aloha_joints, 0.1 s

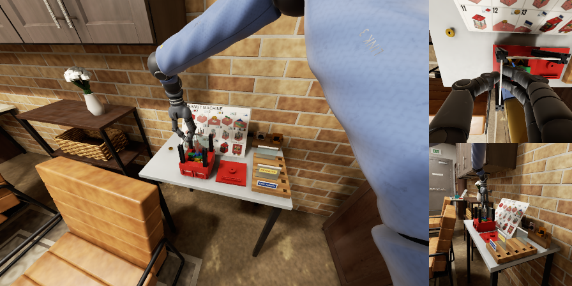R joints 127 -7 -123 86 -60 39 -79, 735 190 165, -1 -9 -100, -18 -98 9, 0, tips 0 -11 177, 15 10 178, -15 11 178. Torso joints 602. Base. Head 4 37. Camera 136 -3 585, 80 6 -60, 7 -100 -1
[2.211, -0.131, -2.153, 1.507, -1.056, 0.689, -1.374, 0.00, 0.000, -0.011, 0.177, 0.015, 0.010, 0.178, -0.015, 0.011, 0.178, 0.602, 0.000, 0.000, 0.000, 0.071, 0.648]

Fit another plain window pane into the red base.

[2.209, -0.131, -2.154, 1.507, -1.055, 0.689, -1.374, 0.03, 0.000, -0.014, 0.177, 0.015, 0.013, 0.178, -0.015, 0.014, 0.178, 0.602, 0.000, 0.000, -0.001, 0.070, 0.648]
